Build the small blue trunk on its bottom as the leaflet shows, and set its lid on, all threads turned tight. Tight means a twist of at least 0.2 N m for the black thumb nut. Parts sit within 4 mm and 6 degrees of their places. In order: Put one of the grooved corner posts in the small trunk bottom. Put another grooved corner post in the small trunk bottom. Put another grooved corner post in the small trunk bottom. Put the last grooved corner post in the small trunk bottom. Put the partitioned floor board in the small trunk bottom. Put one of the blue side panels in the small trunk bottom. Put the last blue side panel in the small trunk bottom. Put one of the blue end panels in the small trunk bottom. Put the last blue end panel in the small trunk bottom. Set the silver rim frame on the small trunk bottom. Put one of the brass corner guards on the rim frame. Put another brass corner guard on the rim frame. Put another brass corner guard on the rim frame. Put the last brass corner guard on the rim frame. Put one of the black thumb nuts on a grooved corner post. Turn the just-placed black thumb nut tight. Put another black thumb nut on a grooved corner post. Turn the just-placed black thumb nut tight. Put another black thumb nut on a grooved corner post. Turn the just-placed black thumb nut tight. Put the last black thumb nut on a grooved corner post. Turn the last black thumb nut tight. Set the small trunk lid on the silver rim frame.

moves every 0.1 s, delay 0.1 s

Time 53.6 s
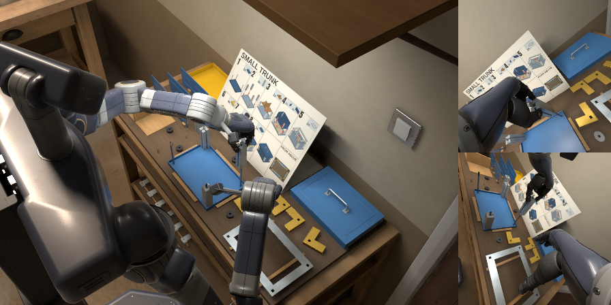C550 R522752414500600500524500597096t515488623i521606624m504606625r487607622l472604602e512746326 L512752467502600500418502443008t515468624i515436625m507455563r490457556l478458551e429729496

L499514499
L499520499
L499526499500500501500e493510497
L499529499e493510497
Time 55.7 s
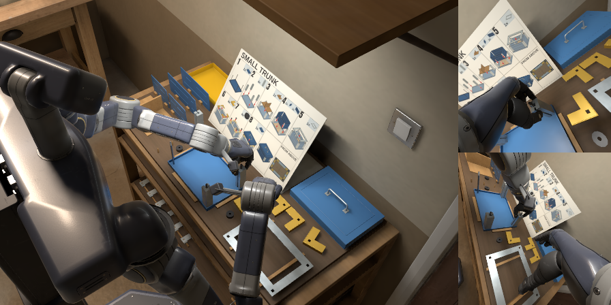C550 R522752414500600500524500597096t515488623i521606624m504606625r487607622l472604602e511746326 L512779467502600501418502443013t515472624i515432626m507455563r490457556l478458551e422740492

Lt500503500i500500499m500501505r500500503l500500502
L499500500m500502507r500502506l501502505
Li501500500m499501508r500501504l500501503
L498497500t500504500i500497500m499500506r500502505l501502505
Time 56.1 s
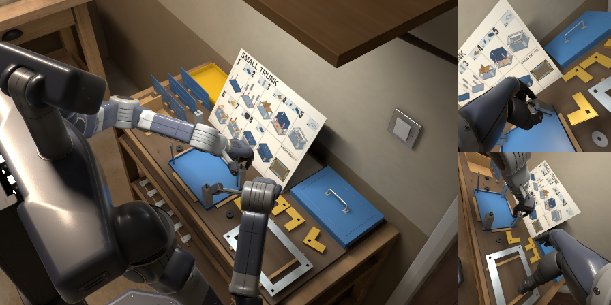C550 R522752414500600500524500597096t515488623i521606624m504606625r487607622l472604602e511746326 L512779467502600501418502443015t515474624i515432625m507456567r490457559l478459553e422740492

L498492500m500500505r500501504l500501504
L498486504500497500500m500500502r500502503l501501503
L497481511500493500500m500500502r500500502l500500502
L495480522500487500500r500500502e504491505
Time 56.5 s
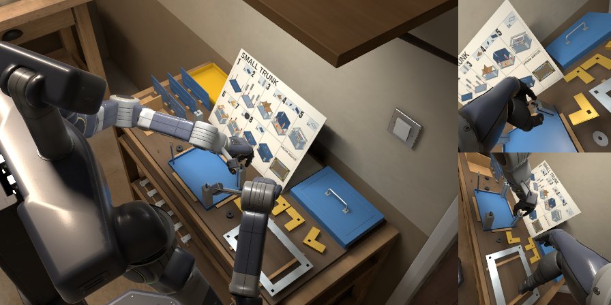C550 R522752414500600500524500597096t515488623i521606624m504606625r487607622l472604602e511746326 L512774469501600501420502440020t515478624i515429625m506457573r490460564l479461559e423739492

L493482533500480500500l500500501e503491506
L491485541499475500500e502493504
L490489546499472500500e502495503
L489491548500471500500e503494502
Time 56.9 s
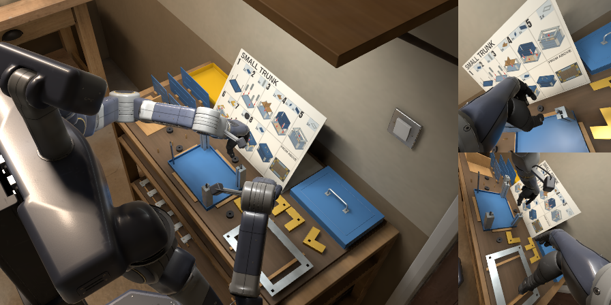C550 R522752414500600500524500597096t515488623i521606624m504606625r487607622l472604602e511746326 L509768482501600501439501421021t515478624i515428625m506457574r490459566l479461560e423736494

L490491548500471500500e506493502
L488492547500471501500e506493502
L483496544500471501500e505494502
L477499541500471500500e500496502
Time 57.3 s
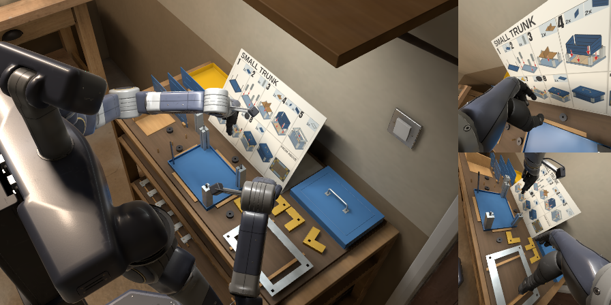C550 R522752414500600500524500597096t515488623i521606624m504606625r487607622l472604602e511746326 L504764505501600500485500401021t515478624i515428625m506457574r490459566l479461560e425733496

L470504536500471500500e495501502
L463508532501471500500e491505501
L459511529501472501500e487508500
L461511525500474501500e487507499
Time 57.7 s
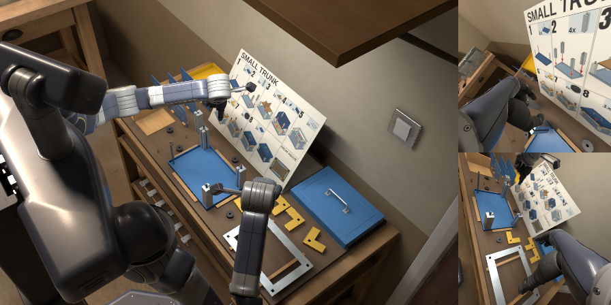C550 R522752414500600500524500597096t515488623i521606624m504606625r487607622l472604602e512746326 L490766521501600500530500404021t515478624i515428625m506457574r490459566l479461560e420735496

L466510520500478500500e489506499
L474507515500484500500
L484504509500490501500
L492502504500495501500
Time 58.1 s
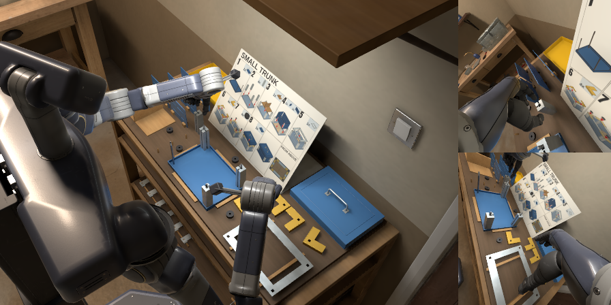C550 R522752414500600500524500597096t515488623i521606624m504606625r487607622l472604602e511746326 L477771530501600500556499417021t515478624i515428625m506457574r490459566l479461560e416737496

hold
hold
hold
hold
hold
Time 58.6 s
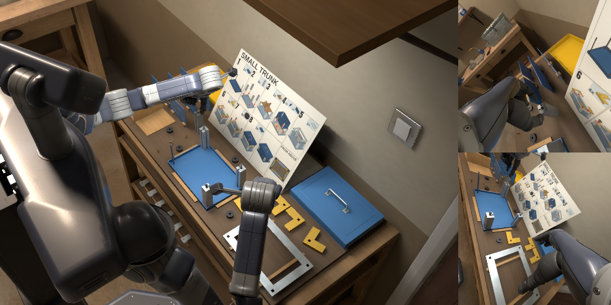C550 R522752414500600500524500597096t515488623i521606624m504606625r487607622l472604602e511746326 L476771531500600500559500419021t515478624i515428625m506457574r490459566l479461560e416737496

L500499499
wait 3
L499502500
L499506500
L499511499
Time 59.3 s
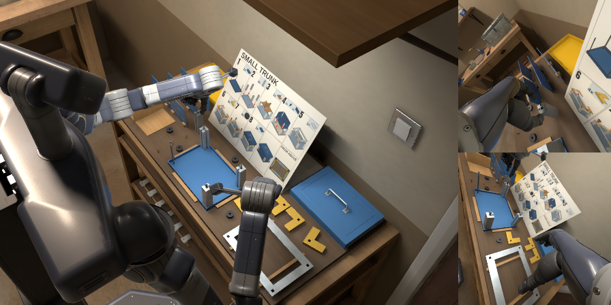C550 R522752414500600500524500597096t515488623i521606624m504606625r487607622l472604602e511746326 L476772531500600500558500419021t515478624i515428625m506457574r490459566l479461560e416737496

L499514499501499499500
L499514500
L499512499500500500500
L499508499
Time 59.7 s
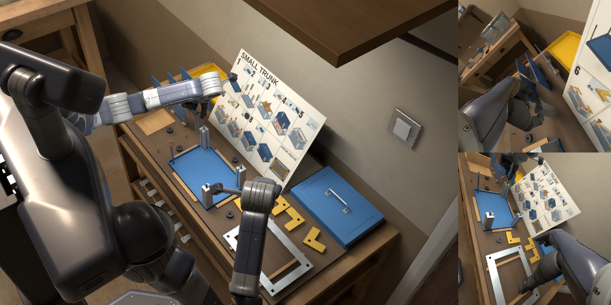C550 R522752414500600500524500597096t515488623i521606624m504606625r487607622l472604602e511746326 L476777531500600500559500419021t515478624i515428625m506457574r490459566l479461560e416740494

L499505500
L499502500
hold
Lt501497500i500502500
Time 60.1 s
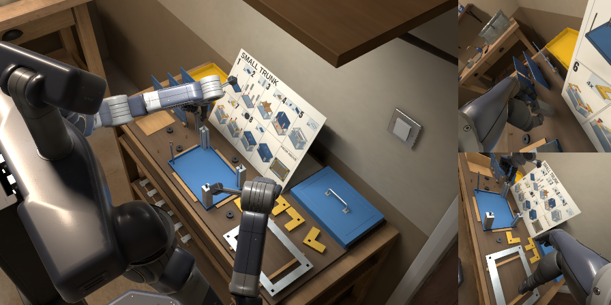C550 R522752414500600500524500597096t515488623i521606624m504606625r487607622l472604602e511746326 L476780531500600500559500419020t515478624i515428625m506457574r490459566l479461560e416741493

Lt501496500i500503500
hold
Lt500497500i500503500
Lt500497500i500503500
Li500503500
Lt500497500i500503500
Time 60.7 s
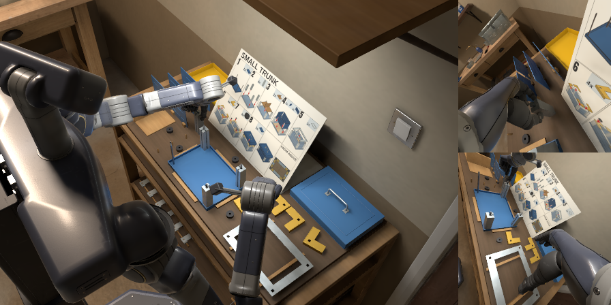C550 R522752414500600500524500597096t515488623i521606624m504606625r487607622l472604602e511746326 L476780531500600500559500419014t515474624i515432625m506457574r490459566l479461560e416741493

Lt500497500i500503500
Li500503500
Lt500502500i500504500
Lt500495499i500505499
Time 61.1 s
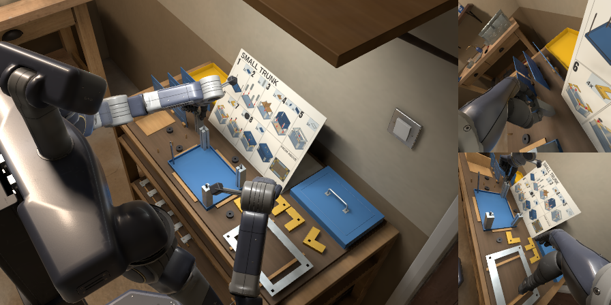C550 R522752414500600500524500597096t515488623i521606624m504606625r487607622l472604602e511746326 L476780531500600500559500419011t515471624i515434625m506457574r490459566l479461560e416741493

Lt501482494i502517494m500500497r500500497l500500498
Lt503469488i505526488l501500497
Lt504468487i506528487m500500497r500500497
Lt504468487i506529487m500500497r500500497l501499497
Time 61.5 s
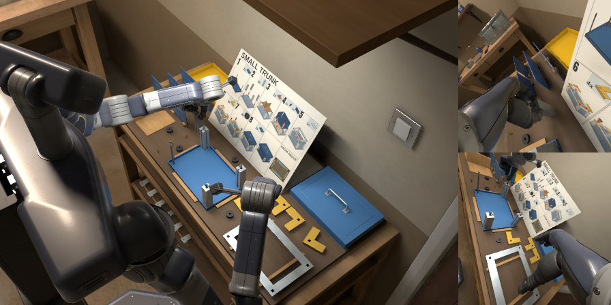C550 R522752414500600500524500597096t515488623i521606624m504606625r487607622l472604602e511746326 L476780531500600500559500419008t515470624i515437624m506457571r490460563l479461557e416741493

Lm500500497r500500497
Lm500500497l500500498
L499495499m500500497r500500497l500500498
L499489499
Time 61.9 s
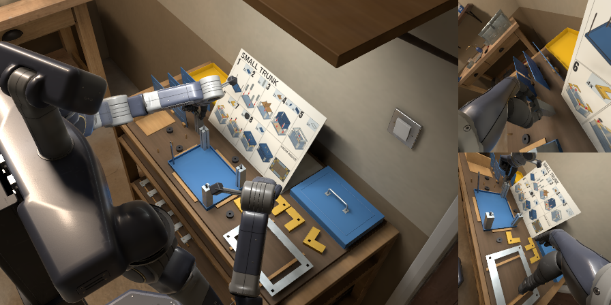C550 R522752414500600500524500597096t515488623i521606624m504606625r487607622l472604602e511746326 L476779531500600500559500419007t515469624i515437625m506457568r490460560l479460555e416741493

L499484499m500500497r500499497l500499498e502492506
L499482499
L499483500m500500497l500499498
L499486500m500499498r499499498
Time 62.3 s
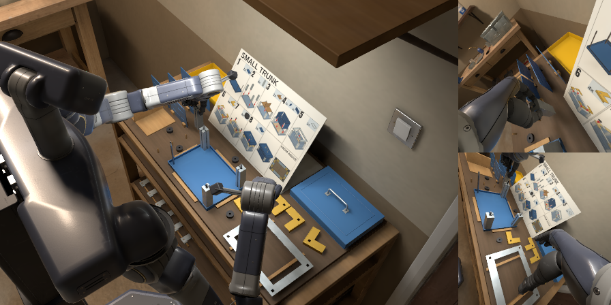C550 R522752414500600500524500597096t515488623i521606624m504606625r487607622l472604602e512746326 L476772531500600500559500419007t515469624i515437625m506456565r490459557l479459552e416738496

L500491499
hold
hold
hold
L498498498500503500500
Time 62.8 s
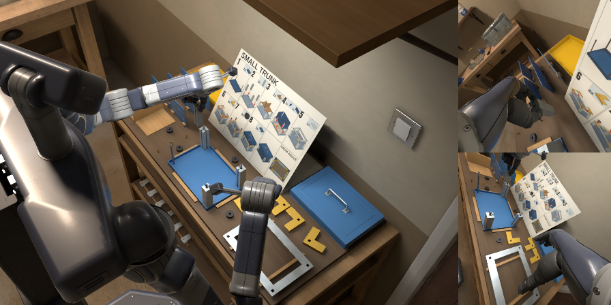C550 R522752414500600500524500597096t515488623i521606624m504606625r487607622l472604602e512746326 L476770531500600500559500419008t515469624i515437625m507456563r490458556l478459551e417737496

L497495496500508500500
L495491493500514500500
L494488490500521500500
L493485488500527500500e473499505
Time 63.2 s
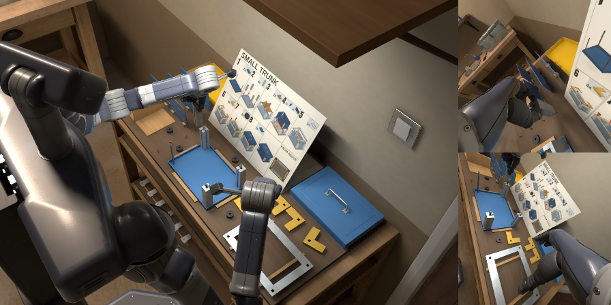C550 R522752414500600500524500597096t515488623i521606624m504606625r487607622l472604602e512746326 L475768529500600500545500411008t515469624i515437625m507456563r490458556l478459551e410738497

L492482487500530500500e470496505
L492481486500531500500e469497503
L492482485499531500500e470497502
L492482485499531500500e470496501
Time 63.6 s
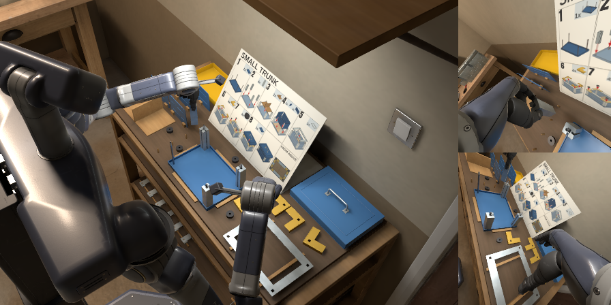C550 R522752414500600500524500597096t515488623i521606624m504606625r487607622l472604602e511746326 L472760523500600500500500400008t515469624i515437625m507456563r490458556l478459551e396737498

L493481486500531500500e471496499
L493481486500531500500e472496498
L492482486499531500500e473495498
L492482486499531500500e475495497
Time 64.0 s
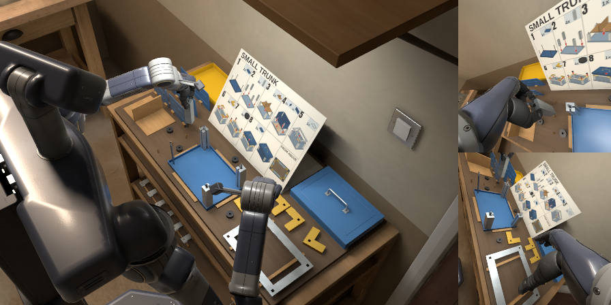C550 R522752414500600500524500597096t515488623i521606624m504606625r487607622l472604602e511746326 L469752517500600500454500411008t515469624i515437625m507456563r490458556l478459551e384734498

L492481486500531499500e478495496
L492482485500531499500e480494497
L492483485500531500500
L492485486500531500500
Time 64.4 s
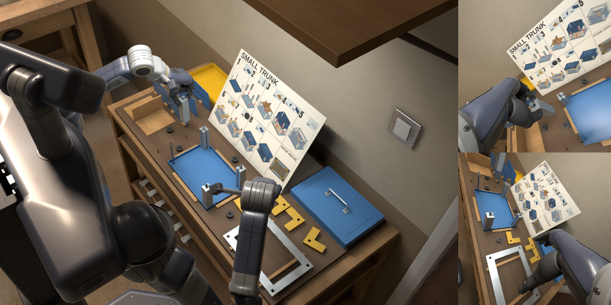C550 R522752414500600500524500597096t515488623i521606624m504606625r487607622l472604602e511746326 L465745510500600500418500443008t515469624i515437625m507456563r490458556l478459551e375732496

L492490486499531500500
L493496486499532500500
L493500486500532500500
L492504486500531500500
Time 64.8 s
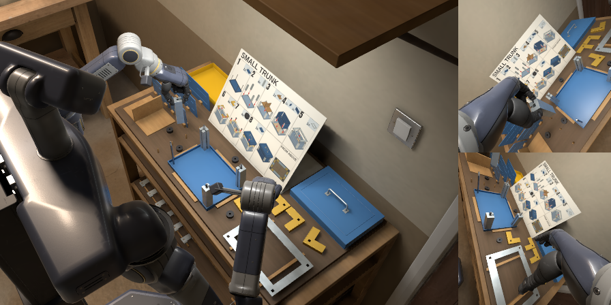C550 R522752414500600500524500597096t515488623i521606624m504606625r487607622l472604602e512746326 L463741505500600500402500482008t515469624i515437625m507456563r490458556l478459551e372732495

L492506486500531500500e500500500
L492506485500532501500e502498502
L492505485500532501500e506498504
L492506485499531500500e507499504
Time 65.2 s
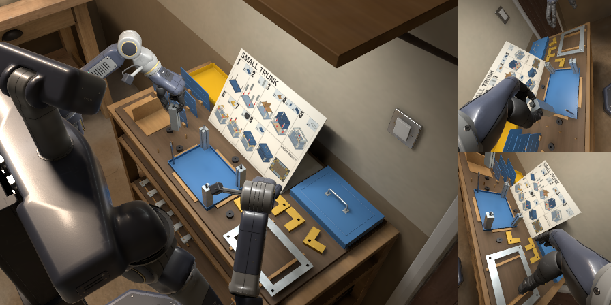C550 R522752414500600500524500597096t515488623i521606624m504606625r487607622l472604602e511746326 L459744498500600501407499536008t515469624i515437625m507456563r490458556l478459551e373732495

L493506486499530500500
L494505488500527500500
L494504489500523500500
L495503492500516501500e505493506
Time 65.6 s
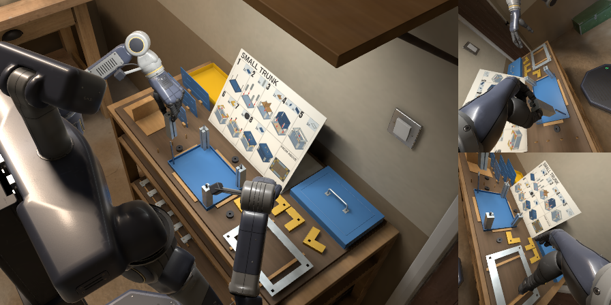C550 R522752414500600500524500597096t515488623i521606624m504606625r487607622l472604602e511746326 L456747493500600500431500572008t515469624i515437625m507456563r490458556l478459551e377732497

L497501495500509501500e500491506
L499500497500504500500e500494503
L499499499
hold
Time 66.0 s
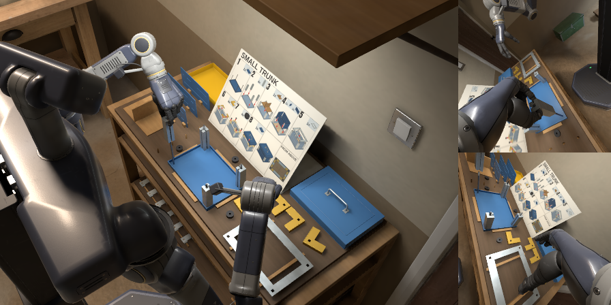C550 R522752414500600500524500597096t515488623i521606624m504606625r487607622l472604602e511746326 L455747491499600500440499580008t515469624i515437625m507456563r490458556l478459551e376729498

hold
hold
L500501499
L500502499
L500504499
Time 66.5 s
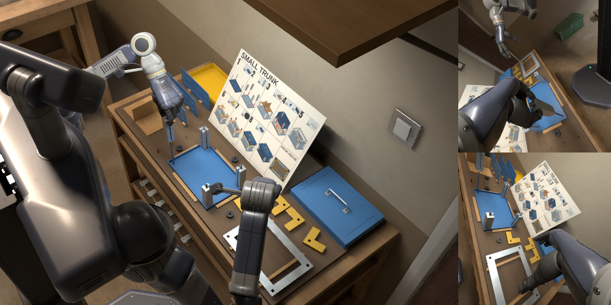C550 R522752414500600500524500597096t515488623i521606624m504606625r487607622l472604602e511746326 L455748491499600500440500580008t515469624i515437625m507456563r490458556l478459551e376730498

L499505499
L499505499
L499504499
L499504499
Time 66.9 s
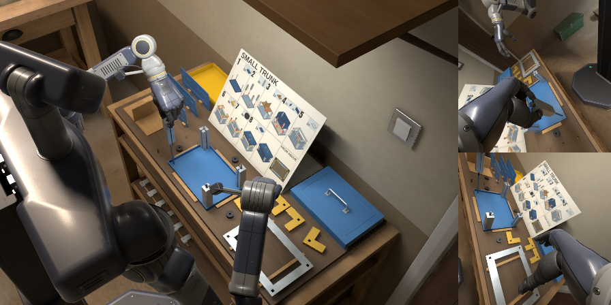C550 R522752414500600500524500597096t515488623i521606624m504606625r487607622l472604602e511746326 L455750491499600500440500580008t515469624i515437625m507456563r490458556l478459551e376731497

L499504499
L500503499
hold
L499499499
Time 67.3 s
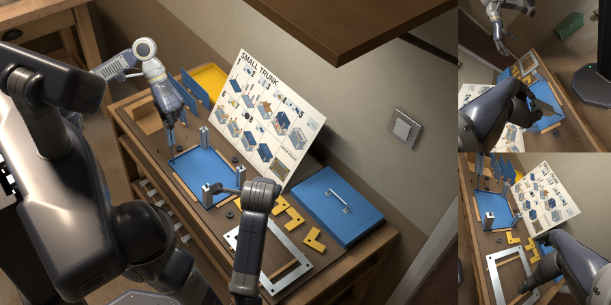C550 R522752414500600500524500597096t515488623i521606624m504606625r487607622l472604602e511746326 L455752491499600500440500580008t515469624i515437625m507456563r490458556l478459551e376732497

hold
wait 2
L500502499
L500506499
L499512499
